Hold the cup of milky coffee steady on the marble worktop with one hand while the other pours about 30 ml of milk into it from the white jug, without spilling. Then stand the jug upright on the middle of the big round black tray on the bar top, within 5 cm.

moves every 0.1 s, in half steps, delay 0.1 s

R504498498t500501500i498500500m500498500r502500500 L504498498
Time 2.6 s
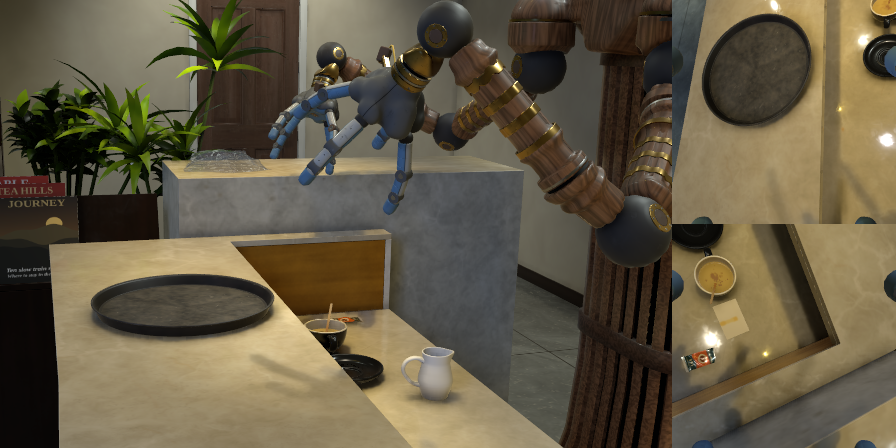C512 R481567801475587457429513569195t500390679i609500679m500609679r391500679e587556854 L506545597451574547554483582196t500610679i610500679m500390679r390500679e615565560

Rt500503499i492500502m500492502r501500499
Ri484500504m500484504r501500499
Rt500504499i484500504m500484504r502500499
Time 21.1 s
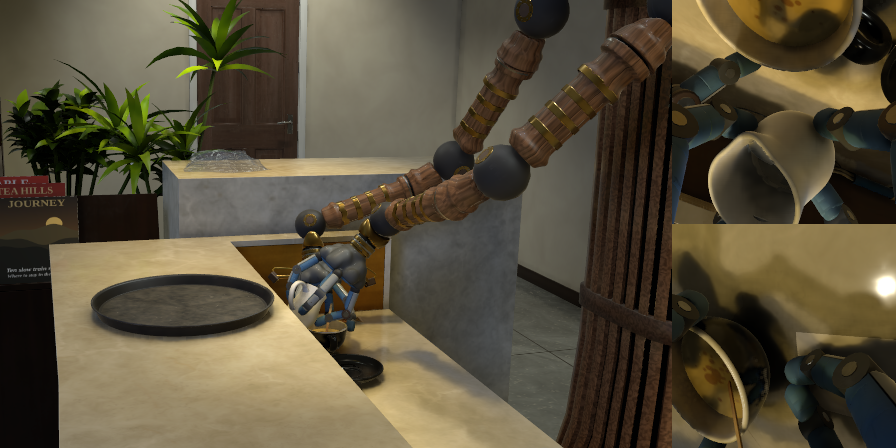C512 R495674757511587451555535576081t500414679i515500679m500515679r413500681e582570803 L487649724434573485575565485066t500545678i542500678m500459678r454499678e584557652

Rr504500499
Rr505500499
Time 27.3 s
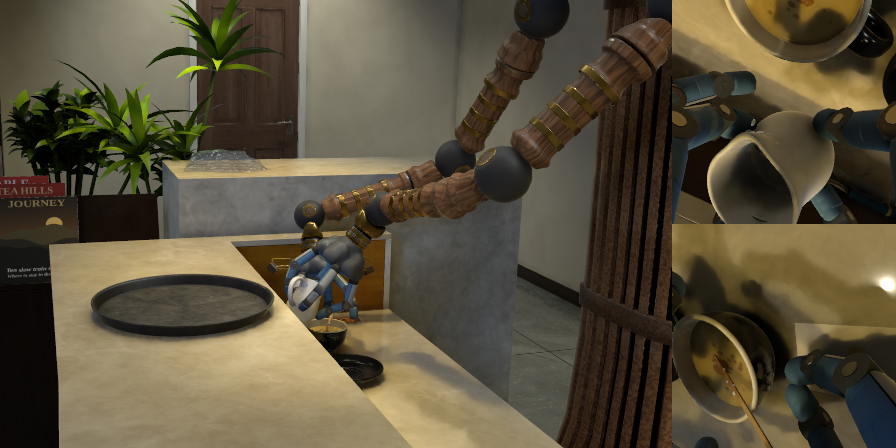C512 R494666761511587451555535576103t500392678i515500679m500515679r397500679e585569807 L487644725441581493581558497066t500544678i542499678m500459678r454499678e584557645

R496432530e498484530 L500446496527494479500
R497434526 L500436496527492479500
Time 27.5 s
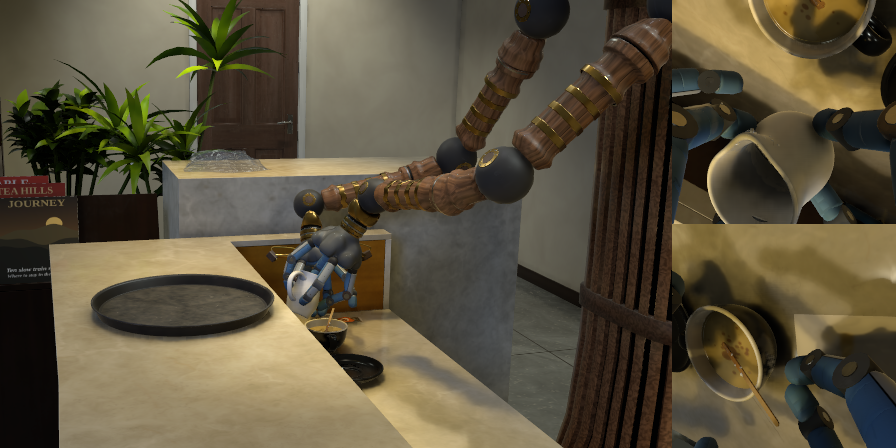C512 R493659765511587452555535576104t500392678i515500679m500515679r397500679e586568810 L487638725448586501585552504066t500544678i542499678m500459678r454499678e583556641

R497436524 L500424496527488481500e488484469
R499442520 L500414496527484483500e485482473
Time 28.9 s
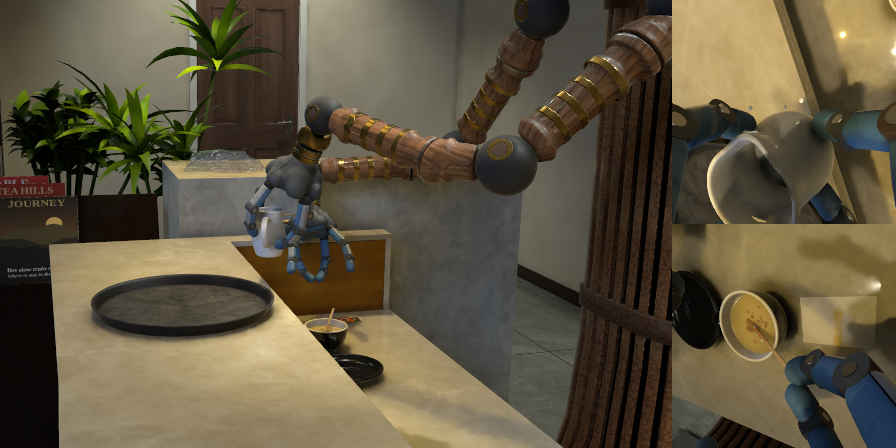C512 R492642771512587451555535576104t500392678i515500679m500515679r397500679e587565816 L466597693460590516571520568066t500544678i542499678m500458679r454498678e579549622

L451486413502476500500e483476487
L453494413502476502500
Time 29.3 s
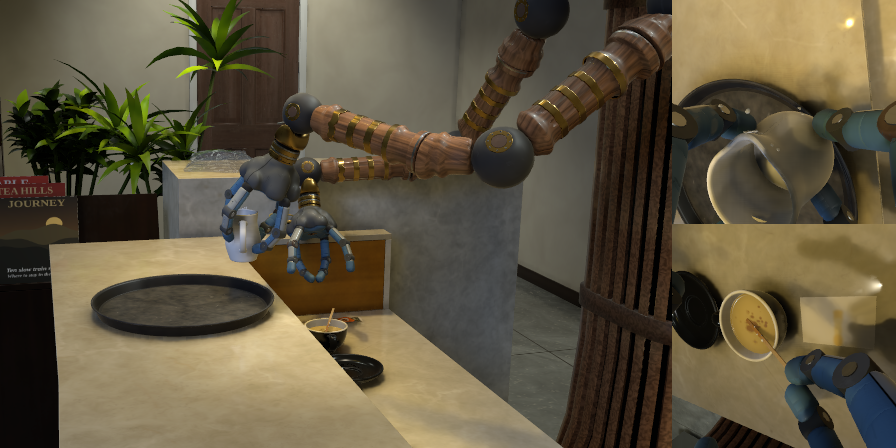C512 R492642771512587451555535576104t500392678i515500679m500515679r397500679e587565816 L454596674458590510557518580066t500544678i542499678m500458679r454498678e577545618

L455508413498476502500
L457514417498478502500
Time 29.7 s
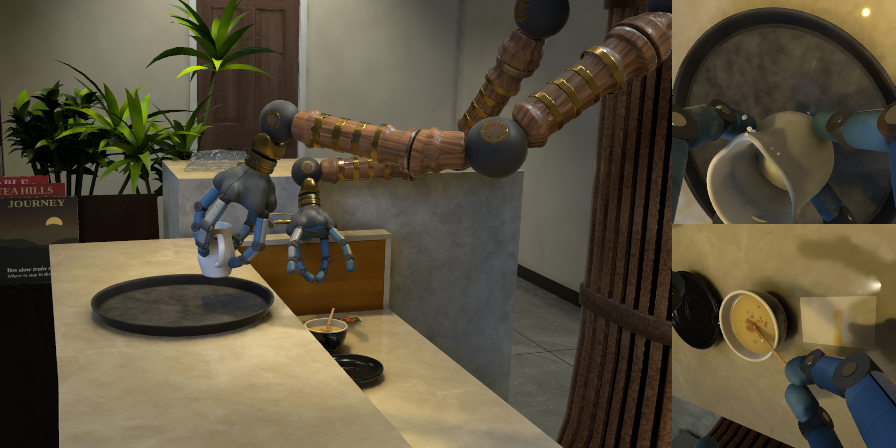C512 R492642771512587451555535576104t500392678i515500679m500515679r397500679e587565816 L442600653457590502541518589066t500544678i542499678m500458679r454498678e573539618

L470536456500488502500
L481538477t500483494
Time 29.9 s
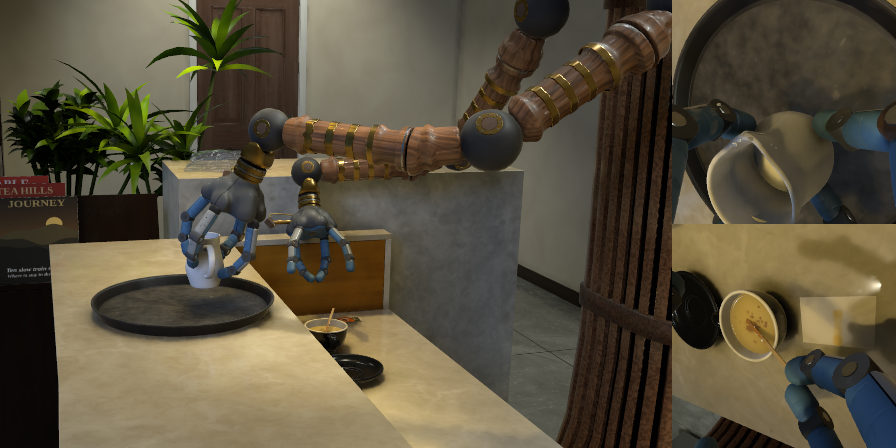C512 R492642771512587451555535576104t500392678i515500679m500515679r397500679e587565816 L438605647457590500536517591066t500544678i542499678m500458679r454498678e571537619

L487530487498498502500
L496516494
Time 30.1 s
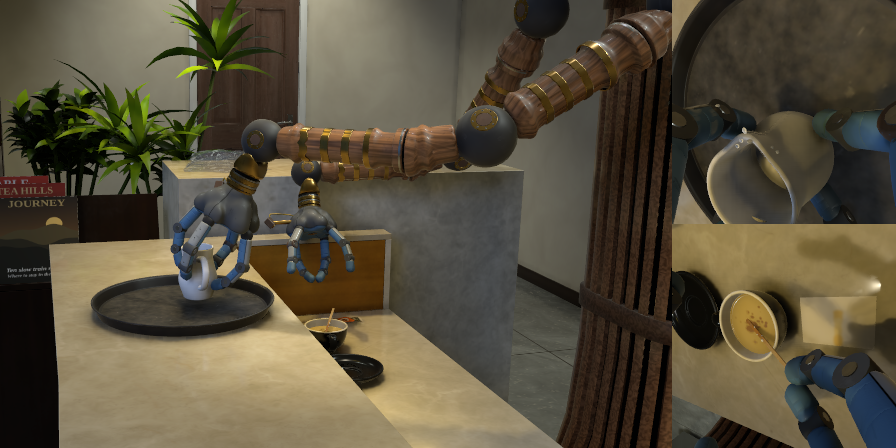C512 R492642771512587451555535576104t500392678i515500679m500515679r397500679e587565816 L436609646456590499536518592066t500544678i542499678m500458679r454498678e569535622

L504502498
R504496498
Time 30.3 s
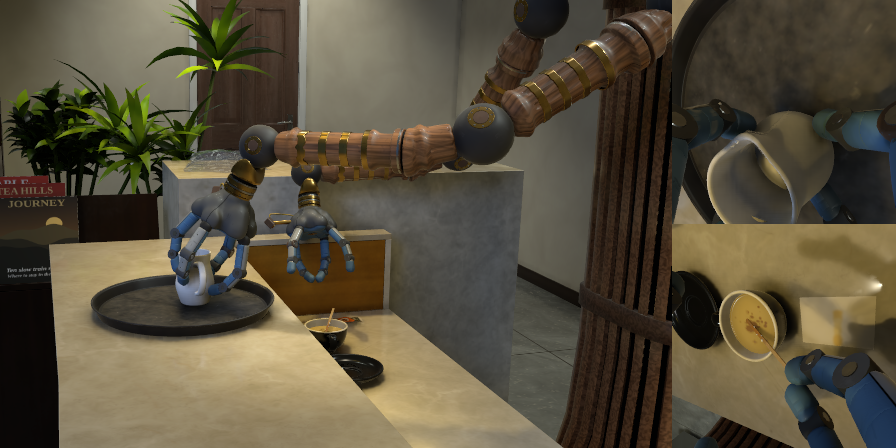C512 R492642771512587451555535576104t500392678i515500679m500515679r397500679e587565816 L436610646456590499535518592066t500544678i542499678m500458679r454498678e569535622

hold
hold
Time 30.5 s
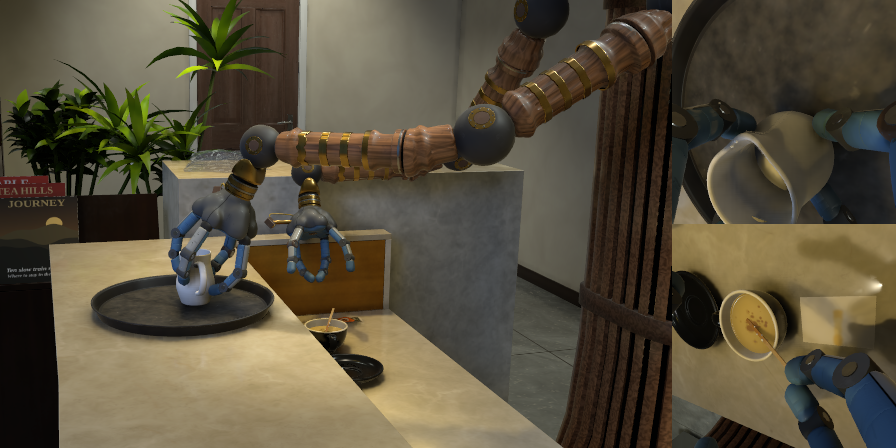C512 R492642771512587451555535576104t500392678i515500679m500515679r397500679e587565816 L436610646456590499536518592066t500544678i542499678m500458679r454498678e569536622

hold
L504496500
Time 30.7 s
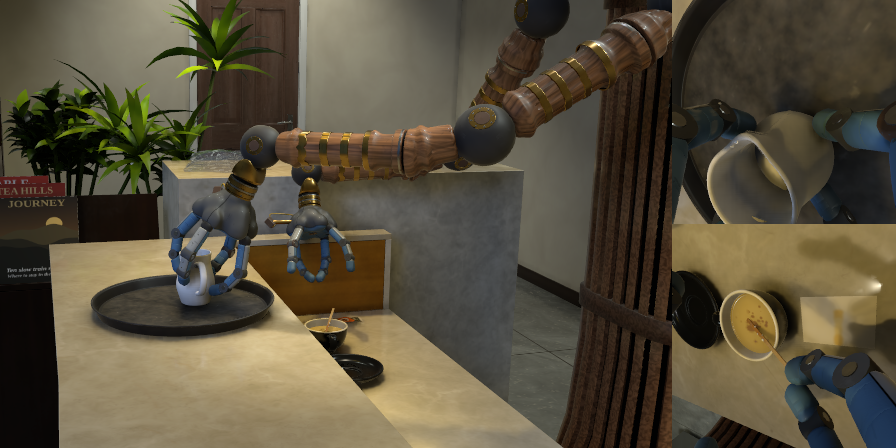C512 R492642771512587451555535576104t500392678i515500679m500515679r397500679e587565816 L436610646456590499536518592066t500544678i542499678m500458679r454498678e569536622

L504498500
hold
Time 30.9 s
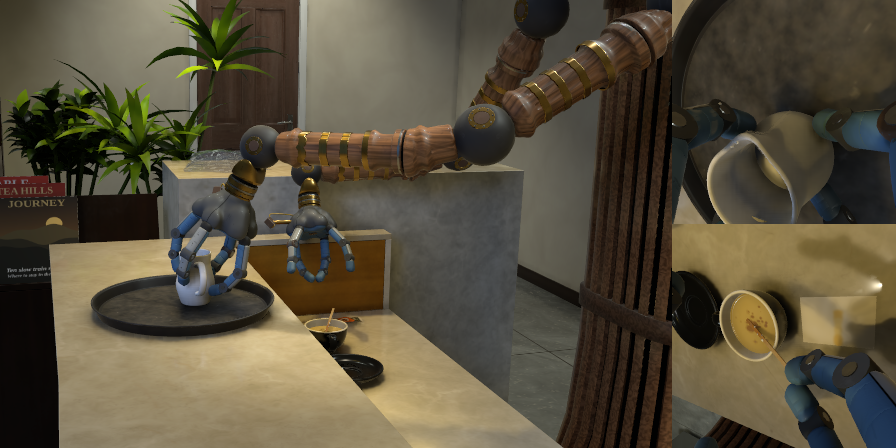C512 R492642771512587451555535576104t500392678i515500679m500515679r397500679e587565816 L436610646456590499536519592066t500544678i542499678m500458679r454498678e569535622

L506496500
hold
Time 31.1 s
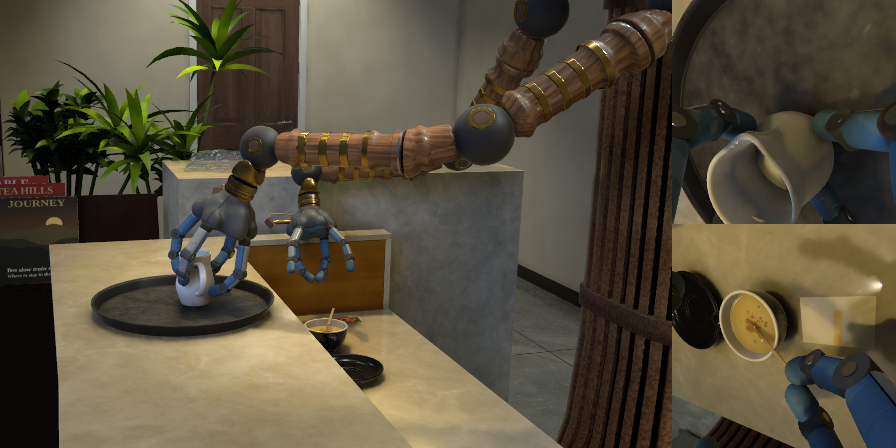C512 R492642771512587451555535576104t500392678i515500679m500515679r397500679e587565816 L436610646456590499536519592066t500544678i542499678m500458679r454498678e569536622

hold
hold
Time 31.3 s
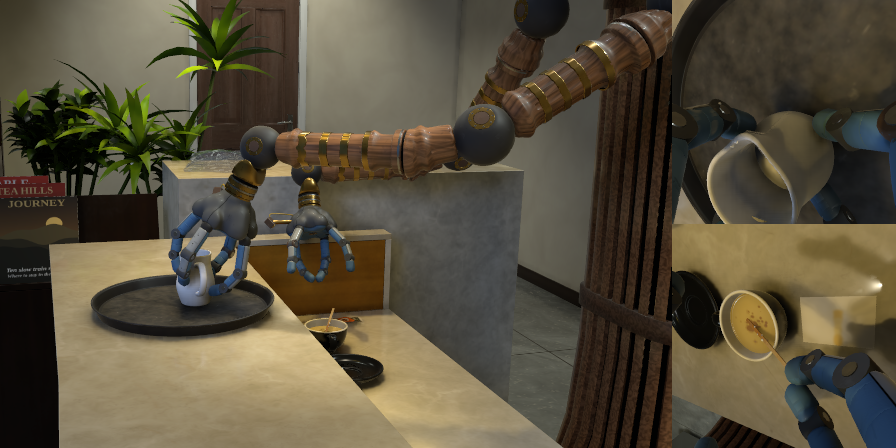C512 R492642771512587451555535576104t500392678i515500679m500515679r397500679e587565816 L436610646456590499536519592066t500544678i542499678m500458679r454498678e569536622

L504500498
L504506498
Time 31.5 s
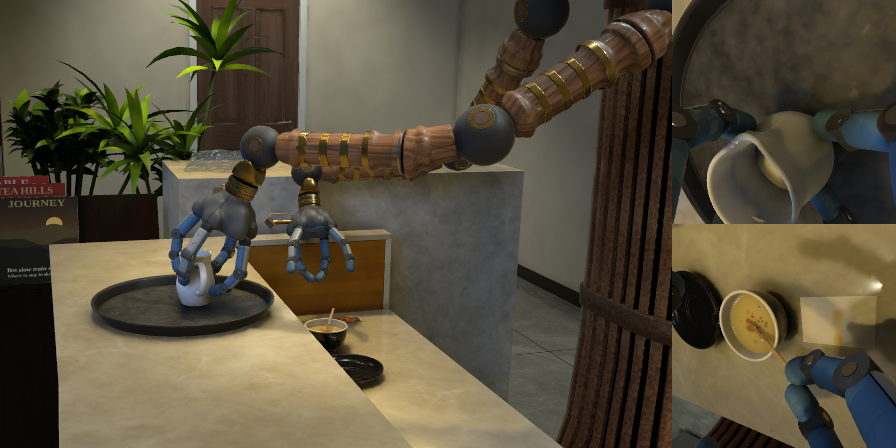C512 R492642771512587451555535576104t500392678i515500679m500515679r397500679e587565816 L436610646456590499536519592066t500544678i542499678m500458679r454498678e569536622

L506506498
L506504500
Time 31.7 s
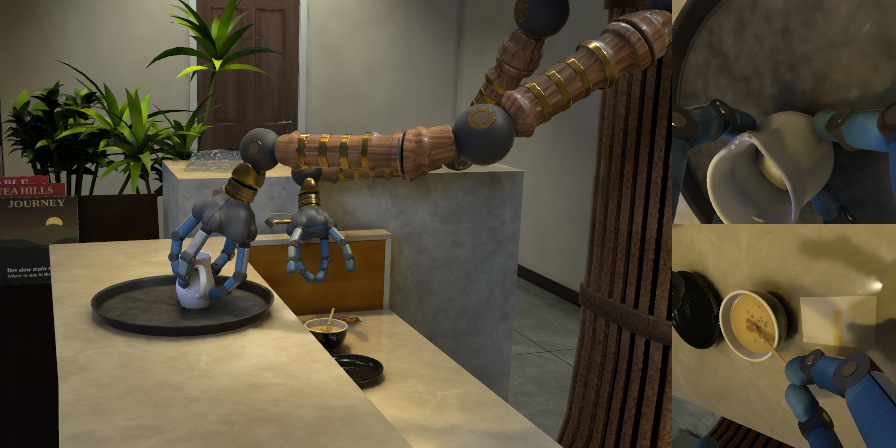C512 R492642771512587451555535576104t500392678i515500679m500515679r397500679e587565816 L436612646456590499536518592066t500544678i542499678m500458679r454498678e569536623

L504504498
L506508498
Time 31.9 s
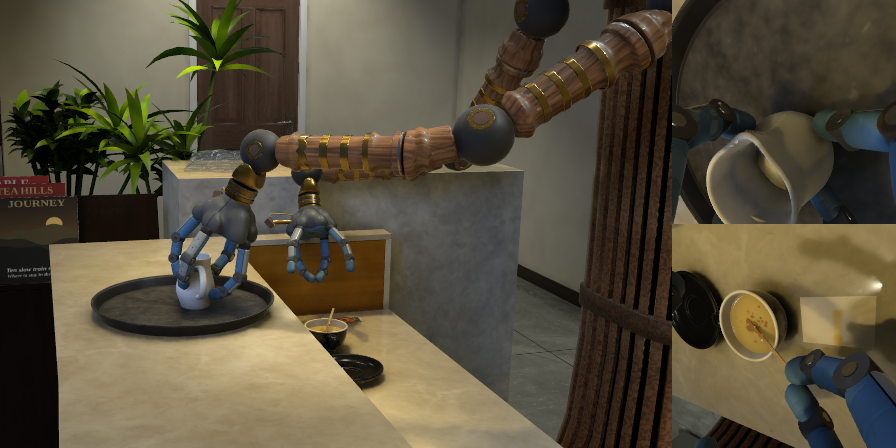C512 R492642771512587451555535576104t500392678i515500679m500515679r397500679e587565816 L436612646456590499536519592066t500544678i542499679m500458679r455498678e569536623

L506496498
Lm502528487r531502486
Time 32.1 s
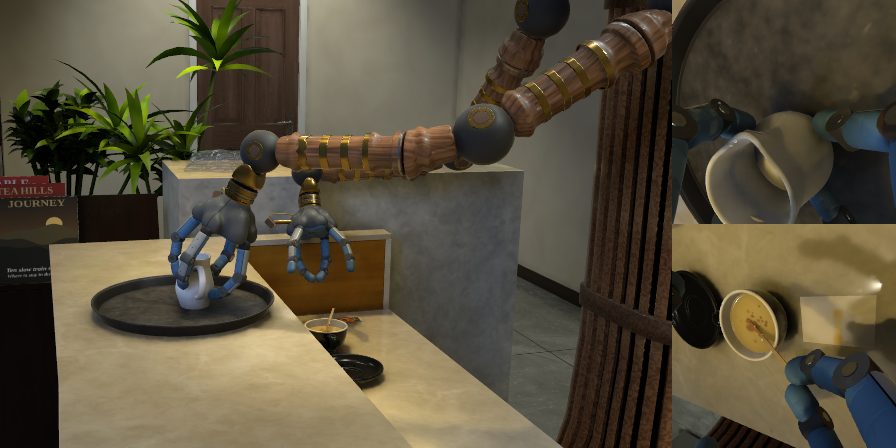C512 R492642771512587451555535576104t500392678i515500679m500515679r397500679e587565816 L436612646456590499536519592066t500544678i542499679m500458679r455498677e569536623

hold
hold
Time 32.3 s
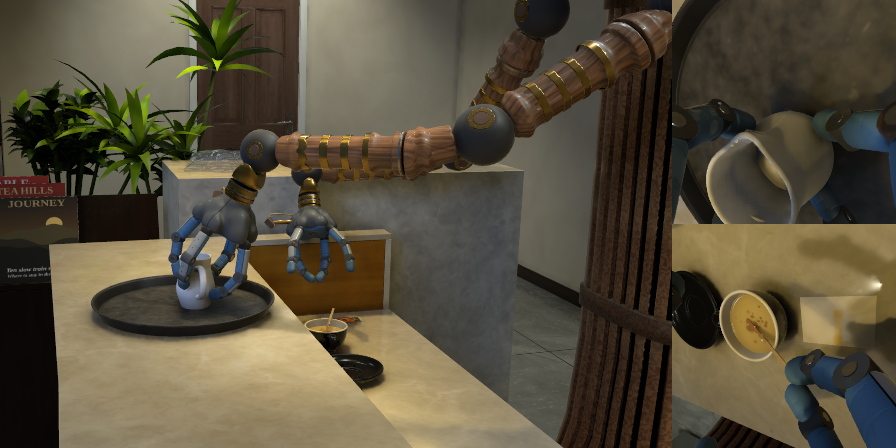C512 R492642771512587451555535576104t500392678i515500679m500515679r397500679e587565816 L436612646456590499536519592066t500544678i542499679m500458679r455498677e569536623

hold
Li471494487
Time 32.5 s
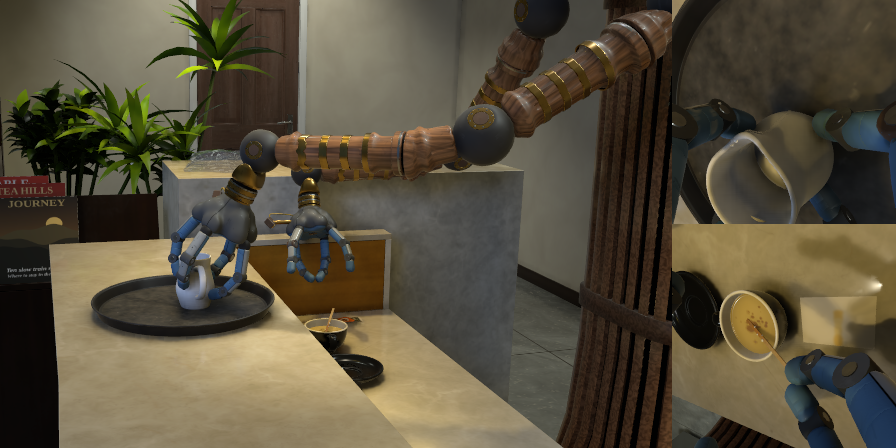C512 R492642771512587451555535576104t500392678i515500679m500515679r397500679e587565816 L436612646456590499536518592066t500544678i542499679m500458678r455498677e569536623

hold
Lt500491497i483496494m502516494r518501494
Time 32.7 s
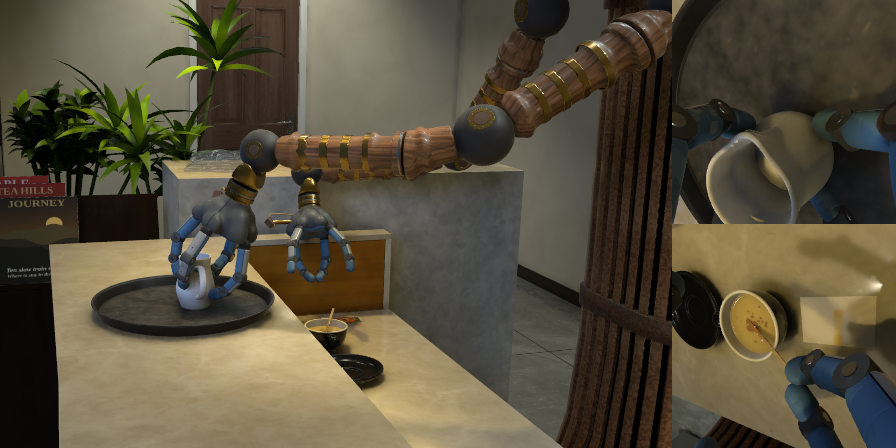C512 R492642771512587451555535576104t500392678i515500679m500515679r397500679e587565816 L436612646456590499536518592066t500544678i542499679m500458678r455498677e569536623

Lt500499500i498500500m500502500r502500500
Lt500501500i501500500m500499500r499500500
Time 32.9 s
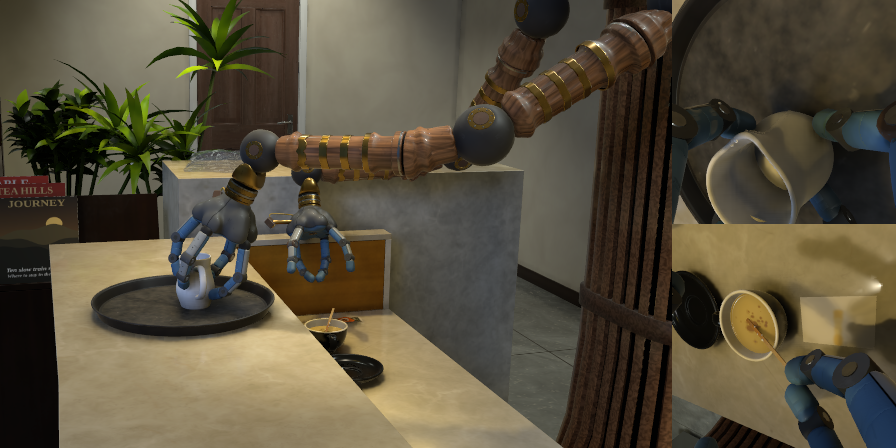C512 R492642771512587451555535576104t500392678i515500679m500515679r397500679e587565816 L436612646456590499536519592067t500544678i543499679m500457679r454498678e569536623

Lt500502500i501500500m500499500r499500500
Lt500502499i502500499m500499499r499500499
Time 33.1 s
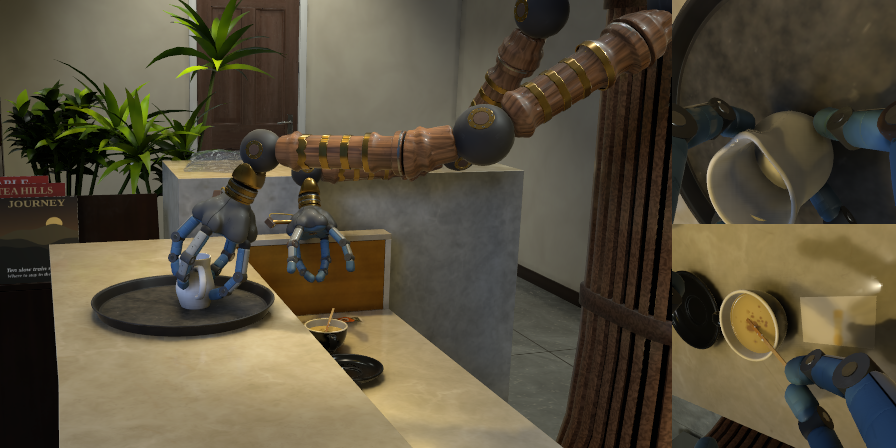C512 R492642771512587451555535576104t500392678i515500679m500515679r397500679e587565816 L436612646456590499536519592070t500546679i544499679m500456679r452497678e569536623

Lt500502500i502499500m500498500r498500500
Lt500508500i510500500m500489500r491501500
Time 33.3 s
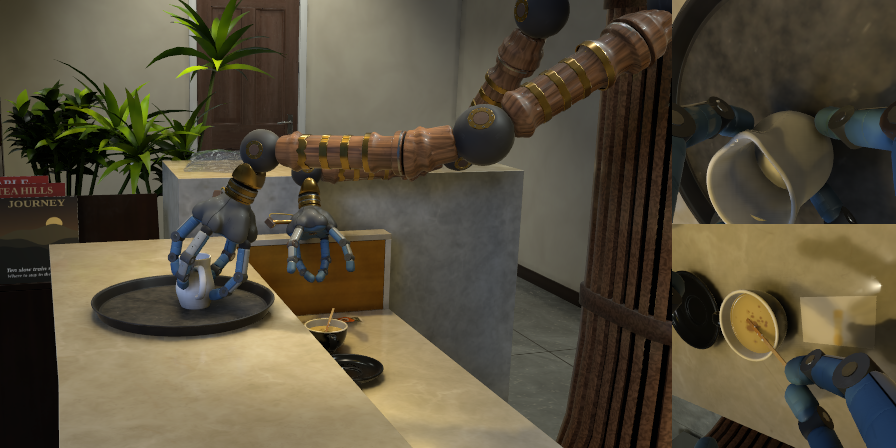C512 R492642771512587451555535576104t500392678i515500679m500515679r397500679e587565816 L436612646456590499536519592072t500547678i545499679m500456679r452497678e569536623

Lt500513501i516500500m500484500r486502501
L504498498t500515501i517501500m500483500r484502501
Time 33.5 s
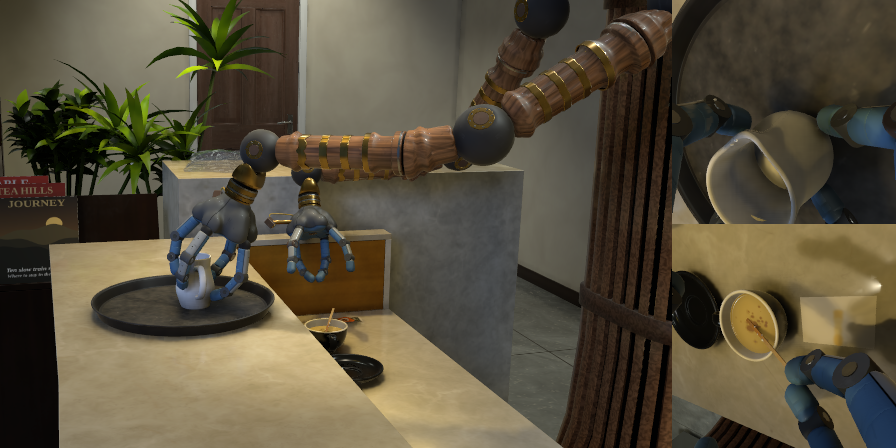C512 R492642771512587451555535576104t500392678i515500679m500515679r397500679e587565816 L436612646456590499536519592081t500551678i550499679m500451679r448498678e569536623

Lr490501501
Lt500505500r496501500
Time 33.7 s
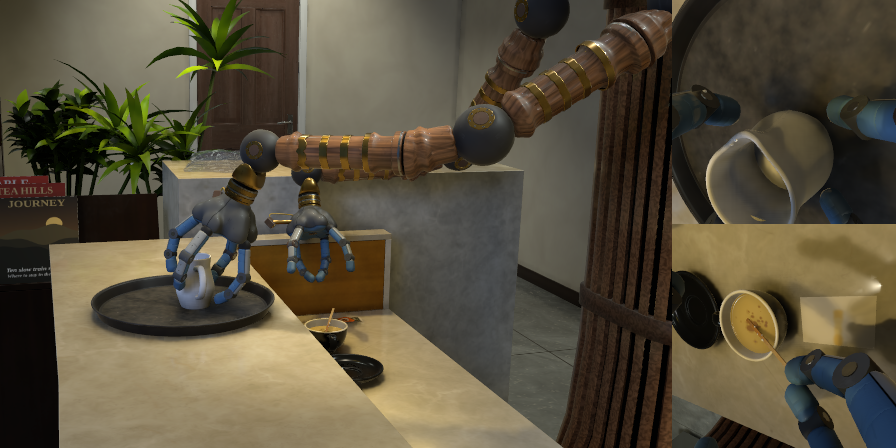C512 R492642771512587451555535576104t500392678i515500679m500515679r397500679e587565816 L436612646456590499536519592101t500561679i560499679m500440679r438499679e569536623

hold
L508490498
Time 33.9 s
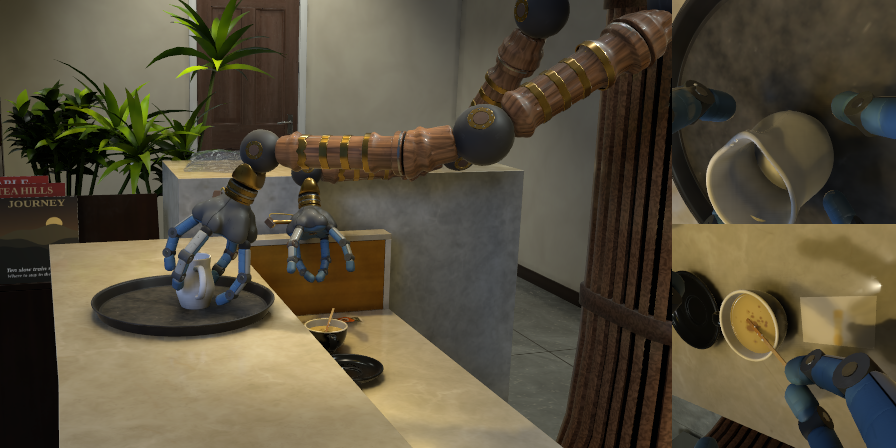C512 R492642771512587451555535576104t500392678i515500679m500515679r397500679e587565816 L436612646456590499536519592107t500563679i563500679m500437679r436500679e569536623

L514478499
L522462499
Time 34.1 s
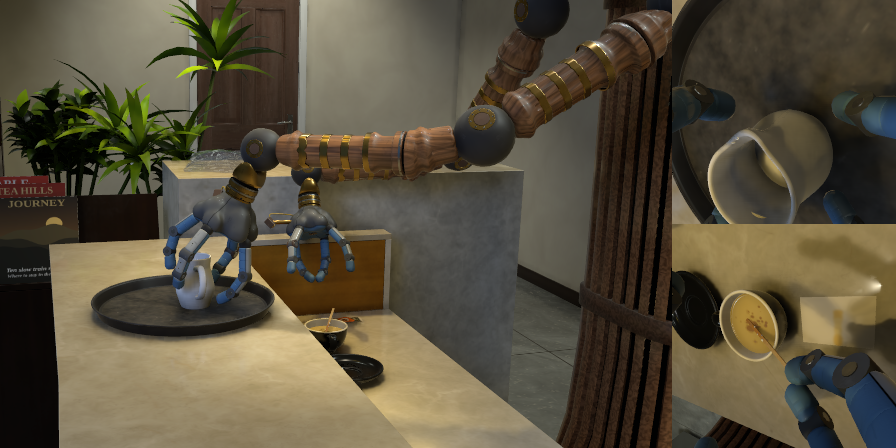C512 R492642771512587451555535576104t500392678i515500679m500515679r397500679e587565816 L436610646456590499536519592107t500563679i564500679m500437679r436500679e569536623

L528450498
L532442498
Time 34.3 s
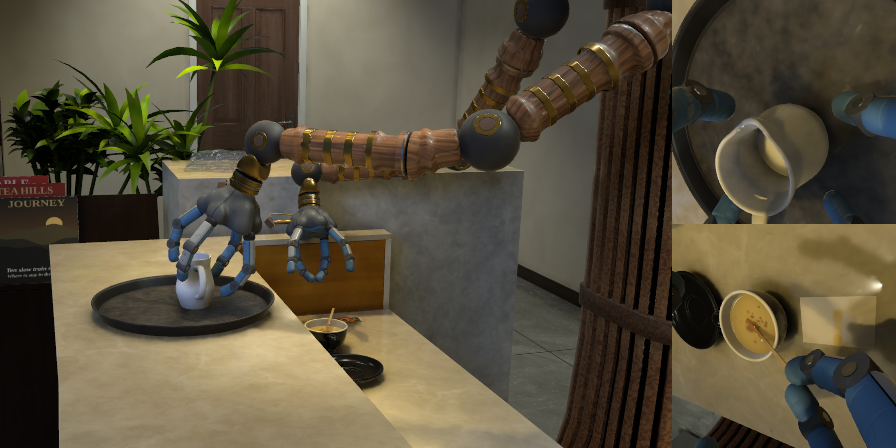C512 R492642771512587451555535576104t500392678i515500679m500515679r397500679e587565816 L439606646456590499535519592107t500563679i564500679m500437679r436500679e571538620

L534436498
L532432500e503494476
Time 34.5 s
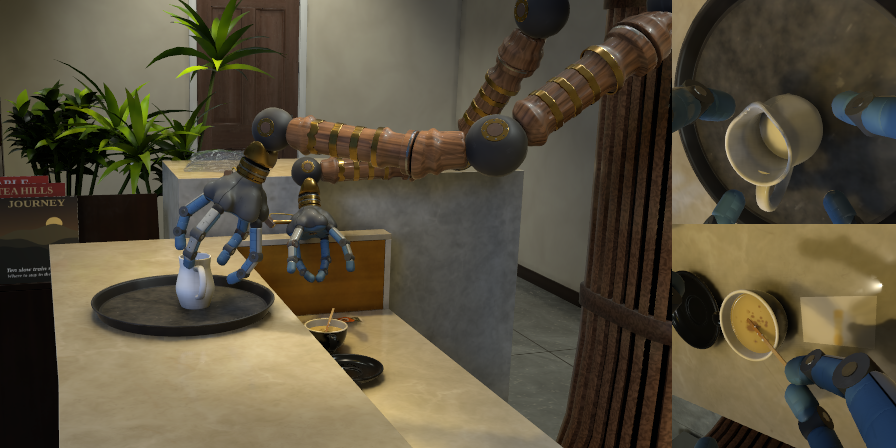C512 R492642771512587451555535576104t500392678i515500679m500515679r397500679e587565816 L442600646456590499536519592107t500563679i564500679m500437679r436500679e573540617

L530434500
L528438498
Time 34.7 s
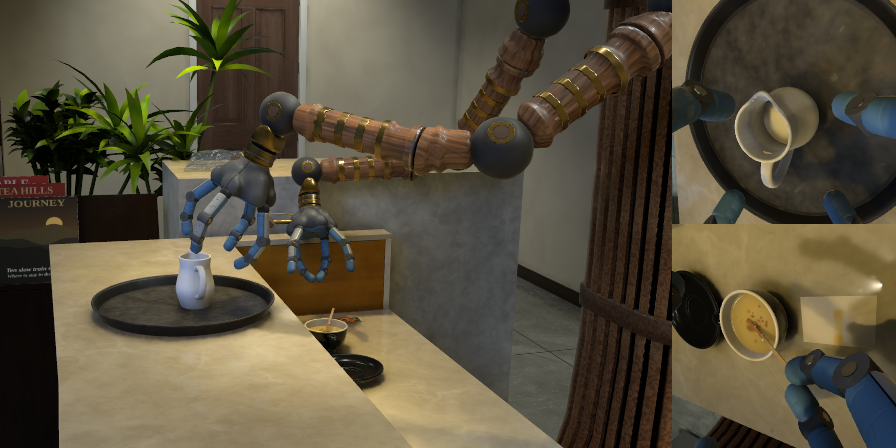C512 R492642771512587451555535576104t500392678i515500679m500515679r397500679e587565816 L445592646455589499535519592107t500563679i564500679m500437679r436500679e575540613

L526444499
L522454499
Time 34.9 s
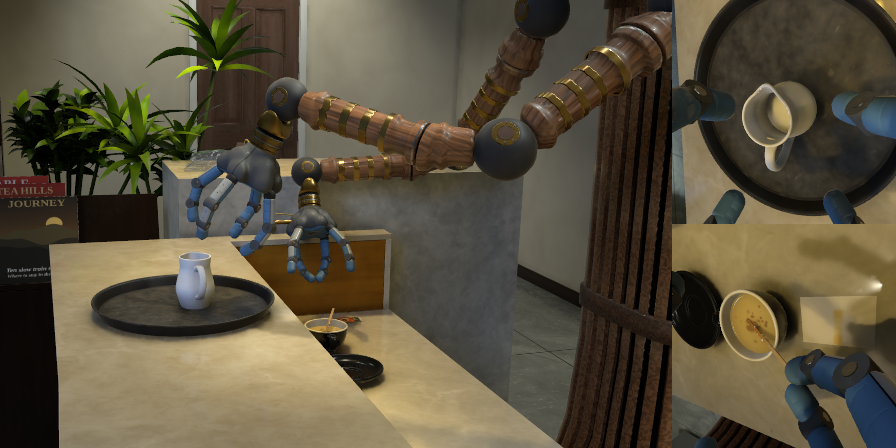C512 R492642771512587451555535576104t500392678i515500679m500515679r397500679e587565816 L448584646455590499535519592107t500563679i564500679m500437679r436500679e577541610

L518464499
L512474499
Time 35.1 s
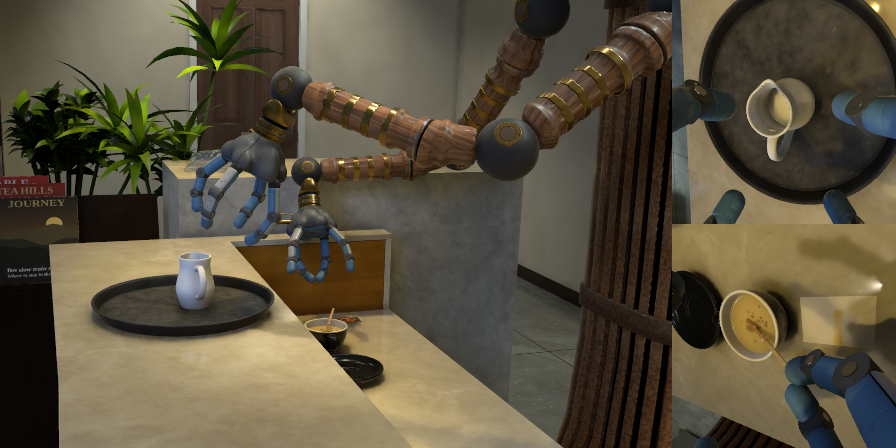C512 R492642771512587451555535576104t500392678i515500679m500515679r397500679e587565816 L450580646456590499536519592107t500563679i564500679m500437679r436500679e577541609

L506486498
hold
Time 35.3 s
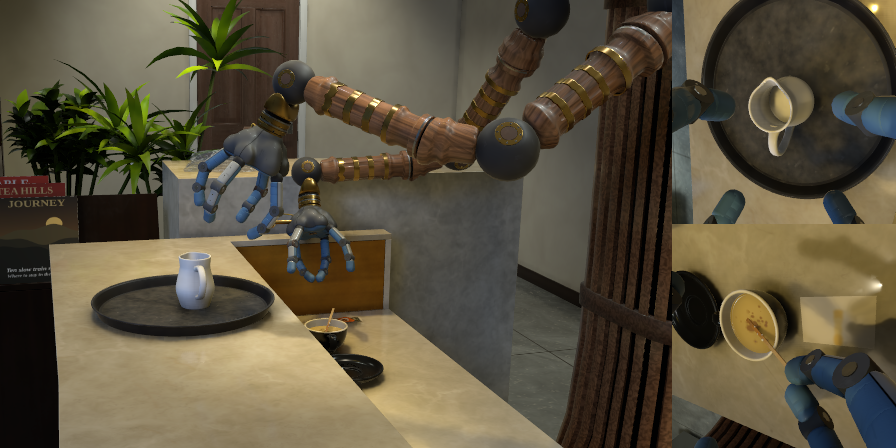C512 R492642771512587451555535576104t500392678i515500679m500515679r397500679e587565816 L451579646456590499536519592107t500563679i564500679m500437679r436500679e577540609

L504498498
hold
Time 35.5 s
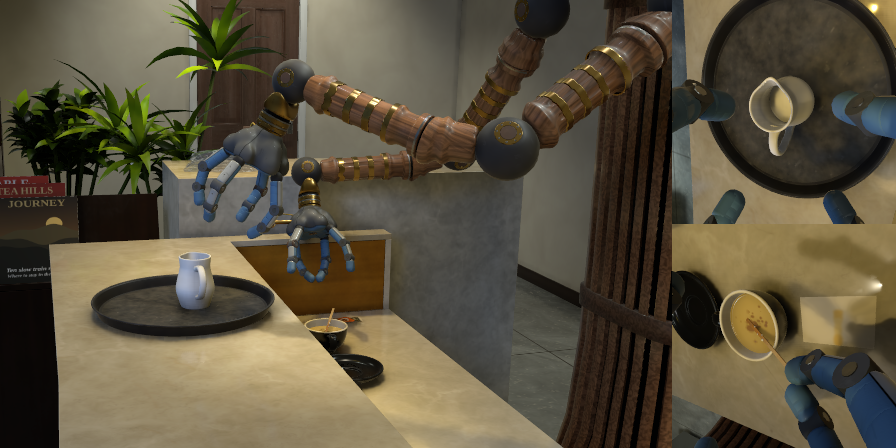C512 R492642771512587451555535576104t500392678i515500679m500515679r397500679e587565816 L451579646456590499536519592107t500563679i564500679m500437679r436500679e577540609

hold
hold
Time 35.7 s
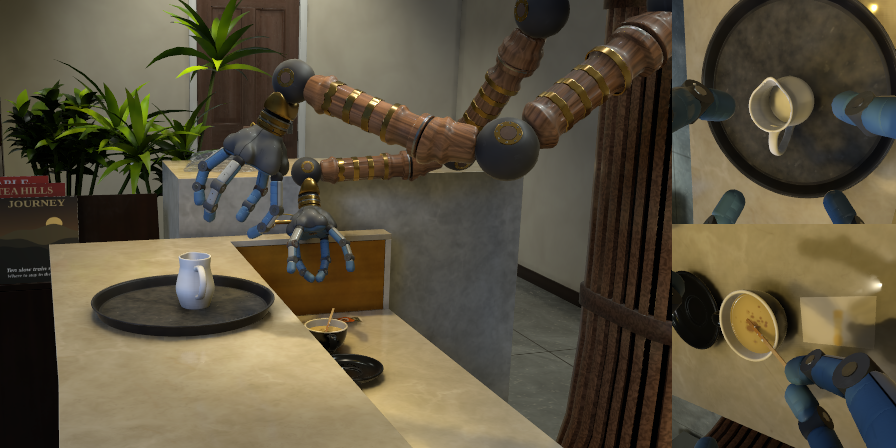C512 R492642771512587451555535576104t500392678i515500679m500515679r397500679e587565816 L451579646456590499536519592107t500563679i564500679m500437679r436500679e577540609

hold
hold
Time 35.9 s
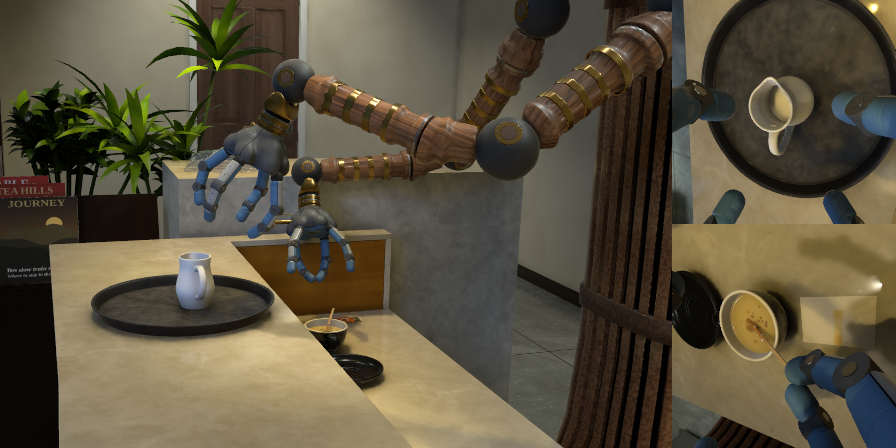C512 R492642771512587451555535576104t500392678i515500679m500515679r397500679e587565816 L451579646456590499536519592107t500563679i564500679m500437679r436500679e577540609

hold
hold
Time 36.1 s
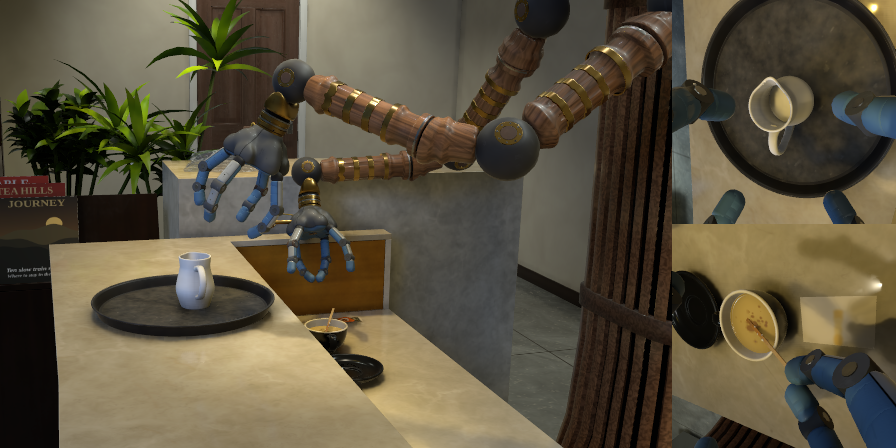C512 R492642771512587451555535576104t500392678i515500679m500515679r397500679e587565816 L451579646456590499536519592107t500563679i564500679m500437679r436500679e577540609

hold
hold
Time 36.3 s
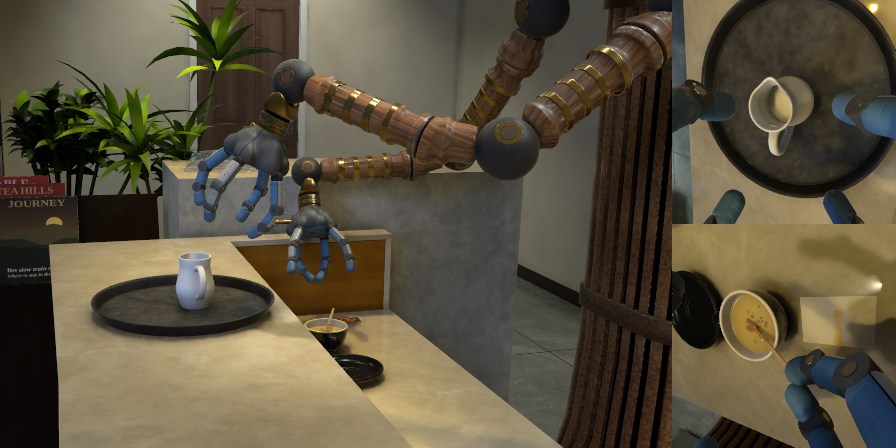C512 R492642771512587451555535576104t500392678i515500679m500515679r397500679e587565816 L451579646456590499536519592107t500563679i564500679m500437679r436500679e577540609

hold
hold
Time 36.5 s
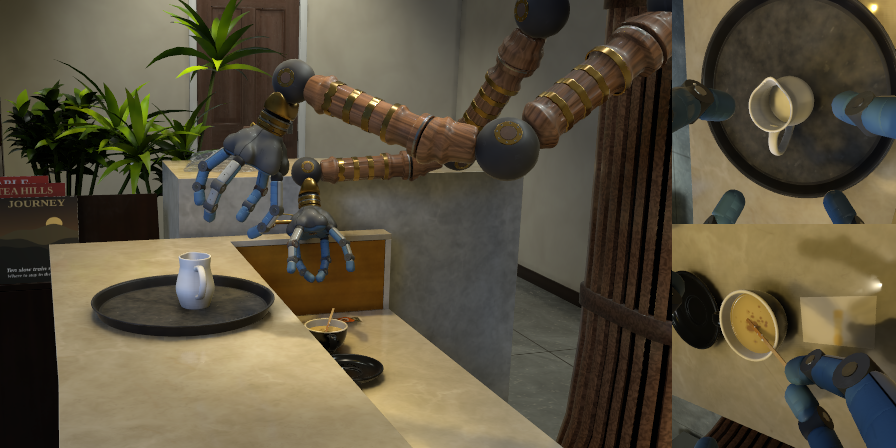C512 R492642771512587451555535576104t500392678i515500679m500515679r397500679e587565816 L451579646456590499536519592107t500563679i564500679m500437679r436500679e577540609

hold
hold
